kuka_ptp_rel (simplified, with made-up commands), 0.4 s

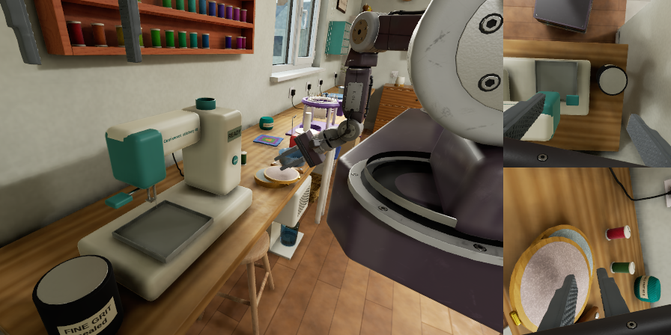R joints 33 76 108 138 56 -94, 514 -313 73, 78 15 -61, 60 12 79, 28. L joints 12 27 71 0 82 -12, 464 269 428, 0 0 -100, 0 100 0, 110. Torso joints 744. Camera 71 423 444, 56 -72 -42, -78 -63 4

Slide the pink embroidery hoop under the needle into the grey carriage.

R: PTP_REL {A1 16.47, A2 13.63, A3 -1.36, A4 -15.23, A5 21.23, A6 -11.51}
